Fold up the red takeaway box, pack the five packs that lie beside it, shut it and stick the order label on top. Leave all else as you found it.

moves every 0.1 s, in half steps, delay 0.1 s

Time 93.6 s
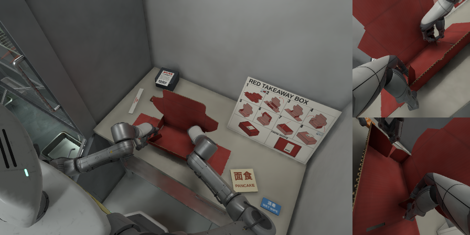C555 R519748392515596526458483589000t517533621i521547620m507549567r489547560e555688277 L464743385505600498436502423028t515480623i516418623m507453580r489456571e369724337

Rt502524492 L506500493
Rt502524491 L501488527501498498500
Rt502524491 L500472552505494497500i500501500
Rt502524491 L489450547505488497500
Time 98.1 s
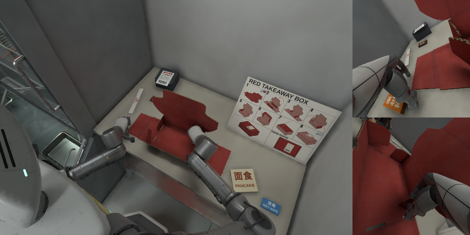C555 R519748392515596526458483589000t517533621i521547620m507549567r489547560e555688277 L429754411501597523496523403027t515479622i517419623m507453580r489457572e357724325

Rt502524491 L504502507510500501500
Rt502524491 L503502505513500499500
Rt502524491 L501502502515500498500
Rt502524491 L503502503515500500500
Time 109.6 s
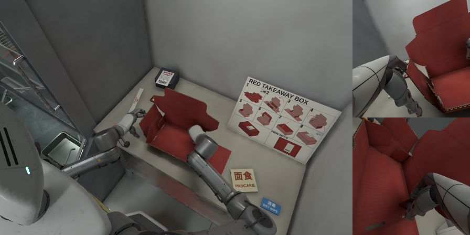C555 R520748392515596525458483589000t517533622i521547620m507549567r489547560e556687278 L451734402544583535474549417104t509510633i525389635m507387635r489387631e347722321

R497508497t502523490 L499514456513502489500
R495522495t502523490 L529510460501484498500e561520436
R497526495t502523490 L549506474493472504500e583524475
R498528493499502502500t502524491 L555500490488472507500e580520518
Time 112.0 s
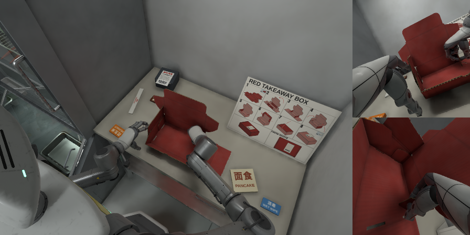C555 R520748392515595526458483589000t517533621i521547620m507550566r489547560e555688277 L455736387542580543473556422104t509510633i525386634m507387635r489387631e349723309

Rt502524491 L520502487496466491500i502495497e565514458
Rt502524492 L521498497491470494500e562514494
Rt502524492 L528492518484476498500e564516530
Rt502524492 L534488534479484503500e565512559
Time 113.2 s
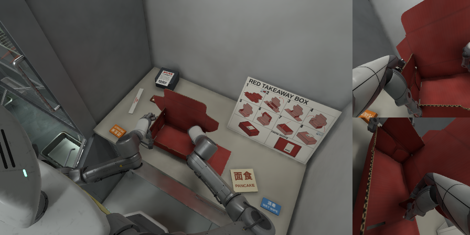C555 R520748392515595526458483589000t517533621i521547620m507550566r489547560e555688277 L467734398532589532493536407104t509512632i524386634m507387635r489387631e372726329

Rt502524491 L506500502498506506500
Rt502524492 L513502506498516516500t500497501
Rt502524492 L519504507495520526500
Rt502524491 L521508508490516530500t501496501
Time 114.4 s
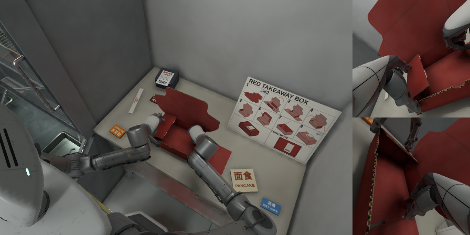C555 R520748392515596525458483589000t517534622i521547620m507549567r489547560e555687277 L471737399500598521463519409104t509508633i527385634m507387635r489387631e381722345

Rt502523490 Lt500502500i500499499m500500501
Rt502523490
Rt502523490 Lt500500499i499499499
Rt502523490
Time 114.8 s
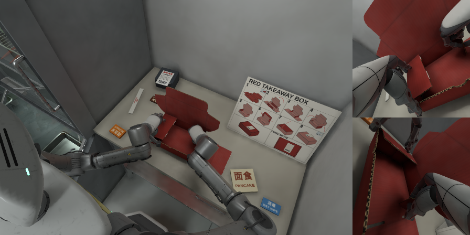C555 R520748392515596525458483589000t517534621i521547620m507549567r489547560e555687277 L471736399499598520462518410104t509510633i526385634m506387635r489387631e382722346

Rt502523490 Lt500499500
R494500500t502523490 Lt500498501
Rt502523490 Lt500497501
Rt502523490 Lt501496501i499498499
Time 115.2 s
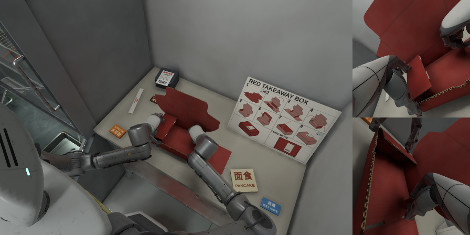C555 R520748392515596525458483589000t517533621i521547620m507549567r489547560e555687278 L471736399499598520462519410104t509510633i526385634m506387635r489387631e382722346

Rt502523490
Rt502523490
Rt502523490
R496502499t502523490 L498506501498502501500
R493514496t502523490 L493506504498514501500
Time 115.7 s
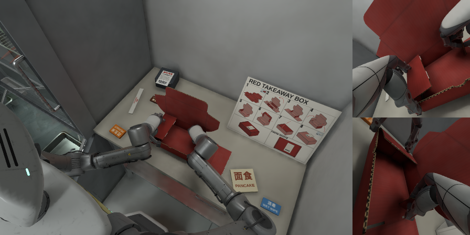C555 R520748392515596525458483589000t517533621i521547620m507549567r489547560e555687278 L471736399499598521461519410104t509508633i525385634m506387635r489387631e381722346

R491526495501500502500t502523490 L486504507498526501500
R489528493t502523491 L481504509498532501500
Rt502524491 L481506509499534502500
Rt502524492 L481506507499534504500m501501500
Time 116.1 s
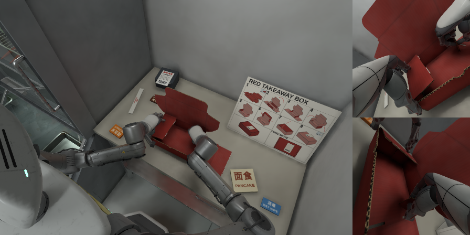C555 R520748392515595526458482589000t517533620i521547620m507550566r489547560e555688277 L469736400502598521445519419104t509508633i524385634m506386635r489387631e371720350

Rt502524492 L480504505501534504500
Rt502524492 L481504503501534504500t500502500i502499499
Rt502524492 L481504501501532504500t499503500m501502501
Rt502524492 L487504501499522504500i502499499m501503501
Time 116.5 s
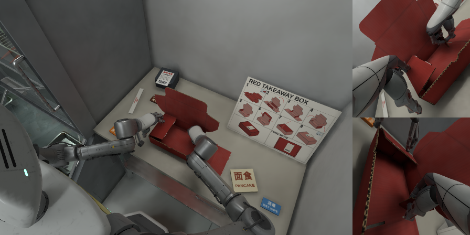C555 R520748392515595526458482589000t517533621i521547620m507550566r489547560e555688277 L465737401505597523426519435104t509508633i524384634m507386635r489387631e360715356

Rt502524492 Lt500501500
Rt502524492 Lm501504500
Rt502524492 L499504498498500501500m501505500
Rt502524492 L500504500496500501500t500498501i501503501r500502500
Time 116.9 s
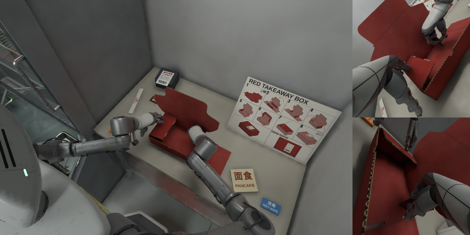C555 R520748392515595526458482589000t517533621i521547620m507550566r489547560e555688277 L464737401507597523422519440104t509510633i525385634m507386635r489387631e358714357

Rt502524492 L505502512486496498500t501495500i500507501m500507500r500505500
Rt502524491 L513500522476492496500t501492500i500511501m500509500r500508500e522490527
Rt502524491 L516502525478490496500t502490500i500511500m499510500r500510500e525494523
Rt502524491 L514506525486490496500t501493501i500508499m499510501r500510500e522500512
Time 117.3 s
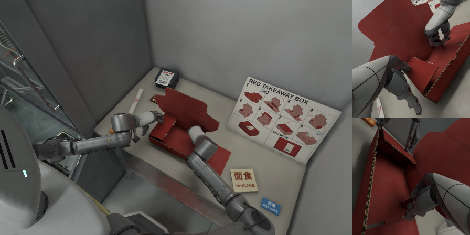C555 R520748392515595526458482589000t517533621i521547620m507550566r489547560e555688277 L466736403510599513425516436093t510504634i525394636m507395634r489394631e361713361

Rt502524492 L511508520493490496500i499507500m499509501r500510500
Rt502524492 L508508515495492497500t501498498i500508500m499509501r500510500
Rt502524492 L507510512t501494499i500510500r500505500
Rt502524491 L508510510499498502500t501491500i500505500m499505501r500505500
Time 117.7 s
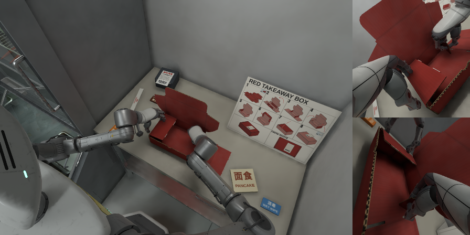C555 R520748392515595526458482589000t517533621i521547620m507550566r489547560e555688277 L469735406514599510429517432074t511497634i525405635m507408634r489407631e363714361

Rt502524491 L506510508500502500500t501494500i500506500m499503501r500504500
Rt502524491 L506510508498504499500t501495500i500504500
Rt502524492 L504510507498506499500t501495500i500503500
Rt502524492 L503510505498510499500t500492500i500504500m500500501
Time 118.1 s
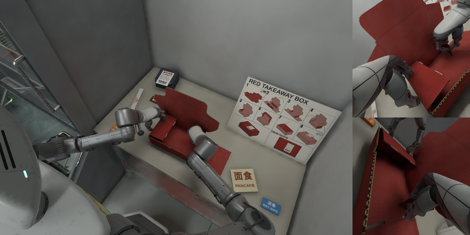C555 R520748392515595526458482589000t517533621i521547620m507550566r489547560e555688277 L471735408515598511428519434060t512490634i525412635m507416633r489411631e363713361

Rt502524492 L503508503498512499500t501479498i499511499m500502501
Rt502524491 L503508503498514499500t502473496i499515498m500504501
Rt502524491 L502510501496518499500t501482497i500510499m500500501
Rt502524491 L504510499494520498500t500490498i500502500m500498501
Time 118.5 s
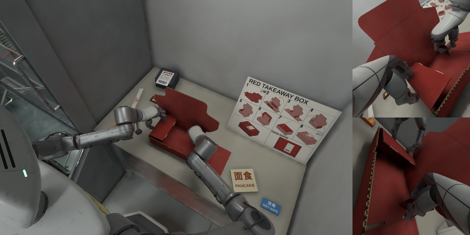C555 R520748392515595526458482589000t517533621i521547620m507550566r489547560e555688277 L471735408518598510422521441043t514479633i524421634m506419633r489412631e360710365

R493526494499500502500t502524492 L505510497494520498500t499497500i500497501m500497502
Rt502524492 L505510495494520500500t499501500i501495501m501496502
Rt502524492 L505510497496514501500t499502501i501495501m501495502
Rt502524491 Lt499503500i501496500
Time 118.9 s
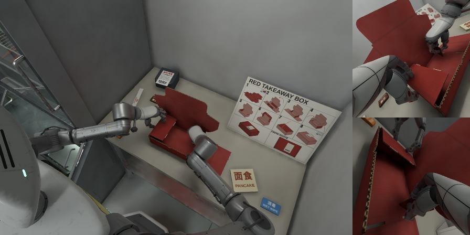C555 R520748392515595526458483589000t517533621i521547620m507550566r489547560e555688277 L471735408521598506414521453044t514478633i524418635m506419633r489412631e356706370

Rt502524491 Lt499500500i500503500m501503502r500513500
Rt502524491 Lm501502502
Rt502524492 Lt499500500i500503500
Rt502524492 Le519524474
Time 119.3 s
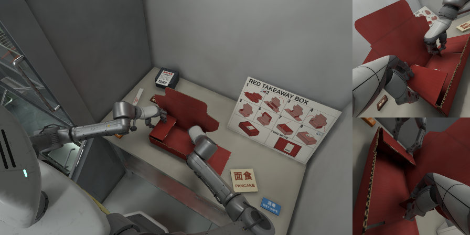C555 R520748392515595526458483589000t517533621i521547620m507550566r489547560e555688277 L472735408521598506414521454044t514480634i525419635m506420633r489423631e356706370

Rt502524492 Le538548444
Rt502524491 Le552554431
Rt502524491 Lt500501500e559552427
Rt502524491 Le568548425
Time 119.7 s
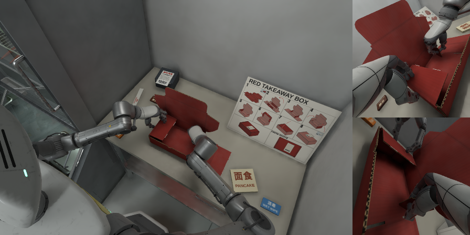C555 R520748392515595526458483589000t517533621i521547620m507550566r489547560e555688277 L472735408521598506414522454045t513481634i525420635m506420633r489424631e365716356

Rt502524492 Le574540425
Rt502524492 Lt499503500i500494500m500493502r500488500e580532426
Rt502524492 Le586526428
Rt502524491 Le586518434
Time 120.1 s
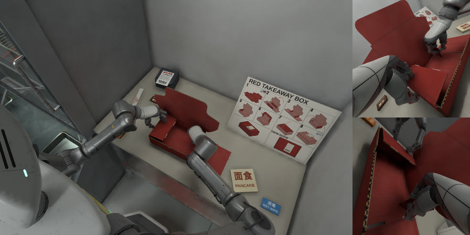C555 R520748392515595526458483589000t517533621i521547620m507550566r489547560e555688277 L472735408522597505414522454049t513483634i525416635m506419633r489417632e381724340

Rt502524491 Lr500498500e560506460
Rt502524491 Lt500502500i500499500m501492503r500499500
Rt502524492 Lm502491503
Rt502524492 Lm502490503
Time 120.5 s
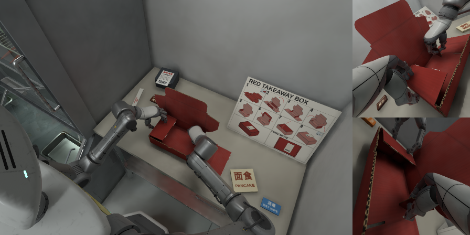C555 R520748392515595526458483589000t517533621i521547620m507550566r489547560e555688278 L472735408521598506414521454053t513485634i525413635m506418633r489413631e388725334

Rt502524491 Lm502489504
Rt502524491 L502510499497506503500t500497500i500503500m500498503r500503500
Rt502524491 L502510494499520502500t501494500i500505500m500502502r500505500e457492544
Rt502524492 L500512492499534502500m500504501r500505500e421480578
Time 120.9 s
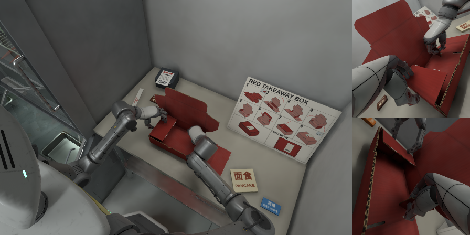C555 R520748392515595526458483589000t517533621i521547620m507550566r489547560e555688278 L472735408521598506413521456053t513484634i525415635m506416635r489414631e384724338

Rt502524492 L496512493496540501500t501496500i500504500r500505500e425472587
Rt502524491 L495510497494538500500t500499500i500501500m500500501e454472572
Rt502524491 L499508498494532500500t501484497i499508499m500505499
Rt502524491 L501508496496530501500t502471493i499516497m500509498
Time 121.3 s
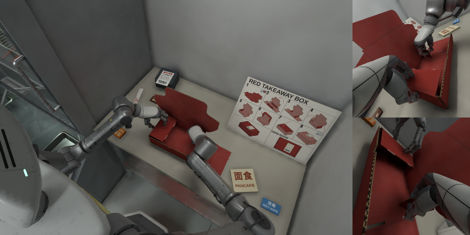C555 R520748392515595526458483589000t517533621i521547620m507550566r489547560e555688277 L472736407522598500404522481045t514479634i525419635m506416635r489419631e373719353

Rt502524492 L501508496499530504500t503470491i499517496m500511498r500504500
Rt502524492 L503506495500532506500t502477494i499509498
Rt502524491 L506506493502534509500t500486497i500500501m500506500r500507500
Rt502524491 L508506494502532509500t500493499i500495502m500502501
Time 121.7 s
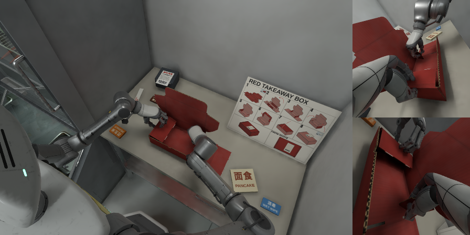C555 R520748392515595526458483589000t517533621i521547620m507550566r489547560e555688277 L471737406519598497402519504024t515470633i523435632m506424633r489423631e371714362

Rt502524491 L506506493502532507500t499497499i501493502m500499501
Rt502524492 L506508493502532507500t499499500i501494501
Rt502524492 L506508493502532509500t499500500i501495501m501497501
R495522497t502524492 L506510493503532511500t499501501
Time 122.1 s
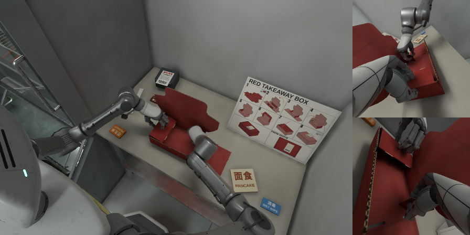C555 R520748392515595526458483589000t517533621i521547620m507550566r489547560e555688277 L472737405513599497405514527031t515473633i524427634m506424634r489427631e372709370

R498508499500500500500t502524491 L503518497506526516500t500501500i500497500
R499498502t502524491 L502528499505520518500i500498500m500498501
R499496502t502524491 L501538498505512514500t500498499i500500501m500500501
R500496500502500499500t502524491 L499544498502506509500t500498500
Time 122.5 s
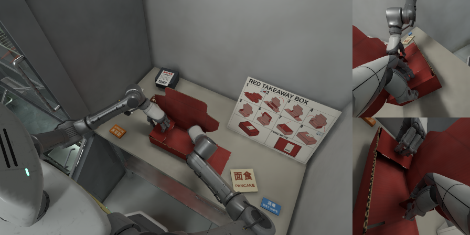C555 R520748392515596525458483589000t517533621i521547620m507549567r489547560e555688278 L472741405503600499410503544036t514476634i525424635m507422635r489426631e376705375

R499498498t502524491 L497546497t500499500i500501500
Rt502523490 L499540498
Rt502523490 L499524498
Rt502523490
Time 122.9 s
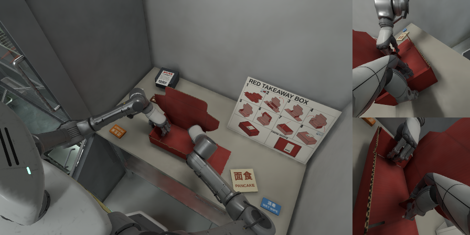C555 R520748392516595525458483589000t517534622i521547620m507549567r489547560e555688277 L472750405500600499411500545036t514476634i525424635m507423635r489426631e377706374

Rt502523490
Rt502523490
Rt502523490 Lt500494499i500503499m500501500
Rt502523490 L496500501t501487498i499507499m500503500r500502500
Rt502523490 L493500502500498500500t501486498
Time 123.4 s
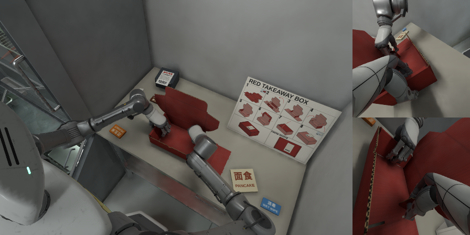C555 R520748393516595525458483589000t517534621i521547620m507549567r489547560e555688277 L472750405500600500411500545032t515473634i525426635m507424635r489426631e377706374

Rt502523490 L493498502t501486497i499506499m500503499r500503499
Rt502523490 L494498500t500487497i500507498m500504499r500504499
Rt502523490 L496496501t500488497i500508498m500504499r500504499
Rt502523490 L493496502t500487497i499509498r500504499
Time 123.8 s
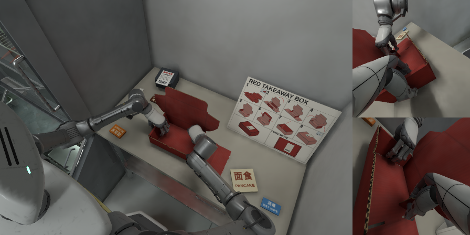C555 R520748393516595525458483589000t517534621i521547620m507549567r489547560e555688277 L470750405500600500410500544023t516468633i525429635m507428634r489428631e376706374

Rt502523490 L493496504t500486496i499510498m500504499r500504499
Rt502523490 L493498502t500484495i499511497m500505499
Rt502523490 L493498502t500483495i499512497m500506499r500505499
Rt502523490 L493498502t500482495
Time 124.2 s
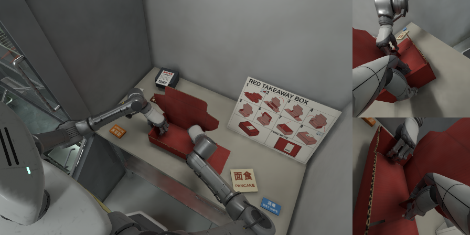C555 R520748393516595526458483589000t517533621i521547620m507549567r489547560e555688277 L470750406500600499410500544021t516467633i525430635m507428635r489429631e375706374

Rt502523490 L493498502t500481494i499513496m499506498
Rt502523490 L493498502t500480494i499514496m499507498r500505498
Rt502523490 Lt500480493i498515495r500506498
Rt502523490 Lt499480493i498515495m500507498
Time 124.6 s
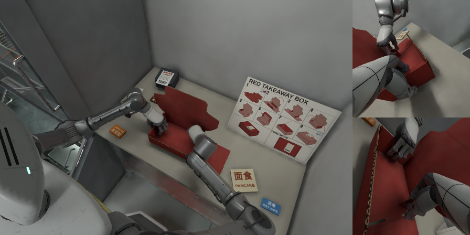C555 R520748392516595526458483589000t517533621i521547620m507549567r489547560e555688277 L469750407500600499410500544014t517462633i525433635m506432634r489431630e375706375

Rt502523490 Lt499480492i498515495m500507498
Rt502523490 Lt499479492r500504499
Rt502523490 Lt499479491i498514495m500506498
Rt502523490 Lt498480491i498513495r500503500
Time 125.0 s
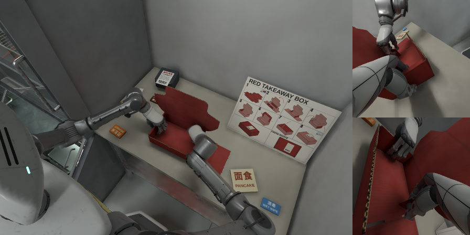C555 R520748393516595526458483589000t517534621i521547620m507549567r489547560e555688277 L468750407500600500410500544004t517458631i524438633m506436633r489435630e374706375

Rt502523490 Lt498479491i499513495m500505498r500503500
Rt502523490 Lt498478491i499514495m500506498r500504499
Rt502523490 Lt498477490i498515494r500505499
Rt502523490 Lt498475489i497516494m499507498
Rt502523490 L501504498t498474488i497517493m499508497
Rt502523490 L499510498t498472487i498518493r500506498e508506494
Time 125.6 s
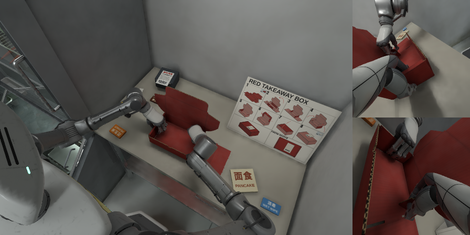C555 R520748393516595526458483589000t517534621i521547620m507549567r489547560e555688277 L468750407500600500410500544004t517458632i524439634m506437634r488436630e375706374

Rt502523490 L498510499t498470486i498518492m500508497
Rt502523490 L498506499t498470486
Rt502523490 L498508499t497470486
Rt502523490 Lt497470486i498518492
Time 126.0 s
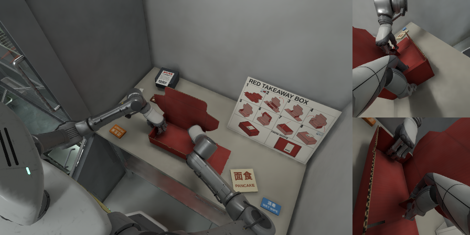C555 R520748392516595526458483589000t517533621i521547620m507549567r489547560e555688277 L469751407500600500411500545003t517458632i524439634m506438634r488437630e375707374

Rt502523490 Lt497470486
Rt502523490 Lt497470485
Rt502523490 L498506499t497480492i498512496m500505498r500503499
Rt502523490 L498502499t499495498i499503499m500501499r500501500
Rt502523490 L498500499t500501500i499500500m500499500r500499500
Rt502523490 Li500499500
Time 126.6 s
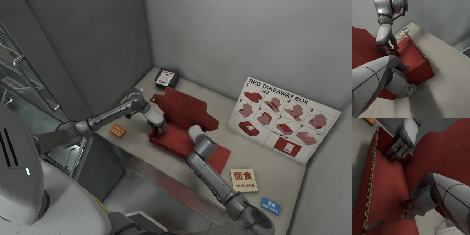C555 R520748393516595526458483589000t517534621i521547620m507549567r489547560e555688278 L469751407500600500410500545006t517460632i525438635m507437634r488437631e375707374

Rt502523490 Lm500499500r500499500
Rt502523490 Lt500500499i500499500m500499500r500499500
Rt502523490 Lt500503500i500496500m500496500r500496500
Rt502523490 L499498498t499504500i500496499r500496500
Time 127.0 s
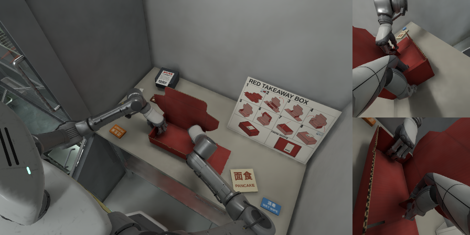C555 R520748393516595525458483589000t517534621i521547620m507549567r489547560e555688277 L469751407500600500410500544010t517461632i525436635m507435634r488434630e375707374

Rt502523490 Lt500503500m500497500
Rt502523490 Lt499503501i500498500m500499501
Rt502523490 Lt499503501i500498501m500499501r500499500
Rt502523490 Li500498501m500499501r500499501
Rt502523490 Lt500502501r500499501
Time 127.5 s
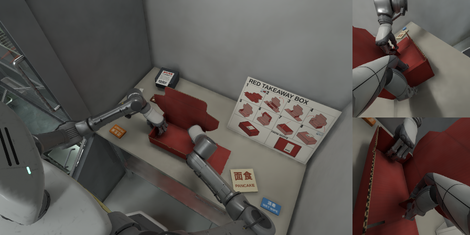C555 R520748393516595525458483589000t517534621i521547620m507549567r489547560e555688277 L469751407500600500410500544020t516468634i525431635m507431635r488430632e375707374

Rt502523490 L499498498
Rt502523490 Li500499500m500499500
Rt502523490
Rt502523490 L499498498
Rt502523490
Rt502523490
Rt502523490 Le514510487
Rt502523490 Le529522470
Rt502523490 Le539528463
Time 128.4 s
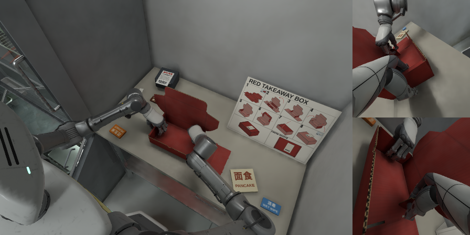C555 R520748393516595525458483589000t517534621i521547620m507549567r489547560e555688277 L468751407500600499410500544021t516468634i525430635m507430635r488430632e377709370

Rt502523490 Le536522468
Rt502523490
Rt502523490 L498498499
Rt502523490
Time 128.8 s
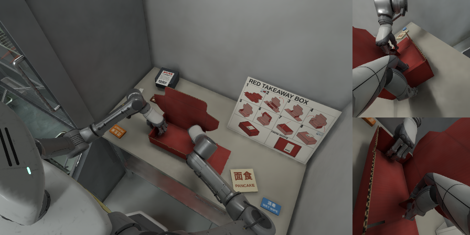C555 R520748392516595526458483589000t517533621i521547620m507549567r489547560e555688277 L468751407500600499410500544021t516468634i525430635m507430635r488430632e381712366

Rt502523490
Rt502523490
Rt502523490 L501490498
Rt502523490 L503464495
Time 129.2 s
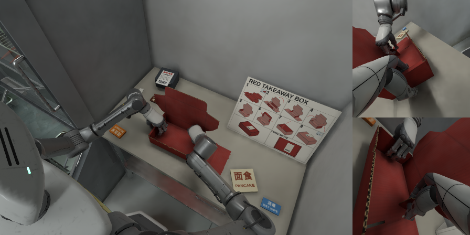C555 R520748393516595526458483589000t517534621i521547620m507549567r489547560e555688277 L468750407500600500410500544021t516468634i525430635m507430635r488430632e381712366

Rt502523490 L506438493
Rt502523490 L503424497e512488518
Rt502523490 L496424501501500502500
Rt502523490 L480444511502500507500
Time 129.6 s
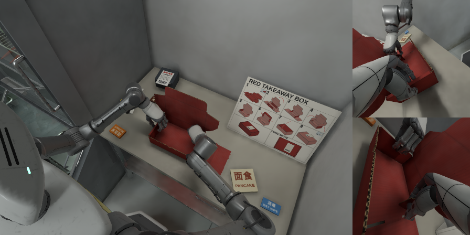C555 R520748393516595526458483589000t517534621i521547620m507549567r489547560e555688277 L469736406500600500410499544021t516468634i525430635m507430635r488430632e382710370

Rt502523490 L470470519504500509500
Rt502523490 L478496513
Rt502523490 L491516504
Rt502523490 L496526501
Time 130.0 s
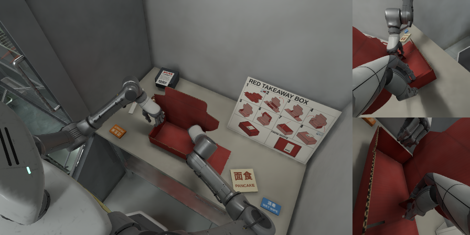C555 R520748393516595525458483589000t517534621i521547620m507549567r489547560e555688277 L465734409496600502410495544021t516468634i525432634m507430635r488430632e380708372

Rt502523490 L494528500i500499501
Rt502523491 Li500497502
Rt502523491 L491526504
Rt502523490 Li500495503m500497502
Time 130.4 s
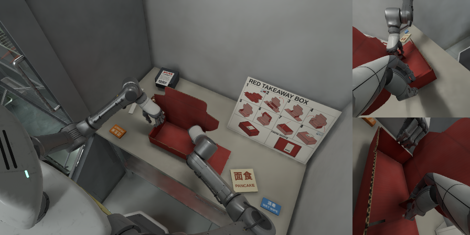C555 R520748392516595526458483589000t517533622i521547620m507549567r489547560e555688278 L465734409497600502410497544019t516468634i525434633m507432634r488430632e380708372

Rt502523490 Li500494503
Rt502523490
Rt502523490 Li501493503m500497502
Rt501516494i503487490 L496518501i501492503m500496502
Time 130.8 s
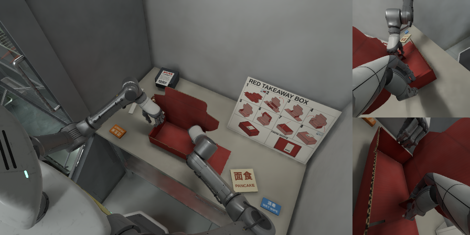C555 R520748392516595526458483589000t517533621i521547620m507549567r489547560e555688278 L465734409497600501410497544019t515468634i524433634m506432635r488430632e380708372

Rt500504499i500497498 L505488495502496507500
Rt500499500i500501500 L527466484504492507500i501491503
L561468467506484510500i501495501m500499500e555498494
Rt500499500i500501501 L581486452505478512500i500503499m500502499e573504482
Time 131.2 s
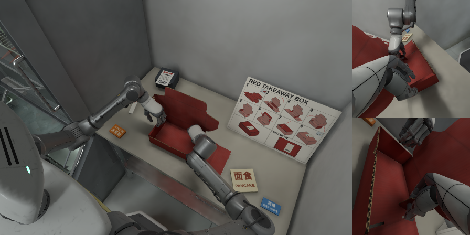C555 R520748393516595525458483589001t517532621i521548621m507549567r489547560e555688277 L471730406492600502408492538025t516468634i525425637m507428637r488430632e386708372

Rt500499500i500501501 L589498445505478512500i499505498
R502490492t499497500i499503501 L579516453504480509500
R504460478t499492500i499511502m500499505r500498504 L549552472503488505500i500502499
R510434463499502502500t498487500i498518502m500500505r500497507 L520582489502494501500
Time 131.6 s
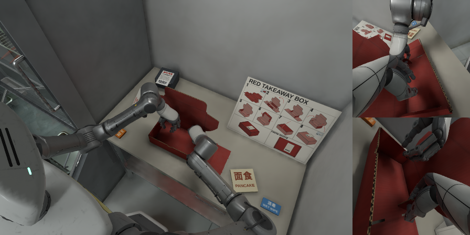C555 R521745390516595526458483589007t516528622i520553622m507549569r489546561e557686275 L487734397484599503405484525022t516468634i525430635m506430636r488430632e399709368

R515432459497508505500t498488502i497522501m500499504r500497507 L502590494e486514482
R521448462495516509500t498490506i497519500m500499508r500499506 L497582497e478504498
R524472473494526513500t498492507i498513500e512488478 L496566499e483502502
R526492482491532516500t499497503i499507500r500500502e502502484 L496546501
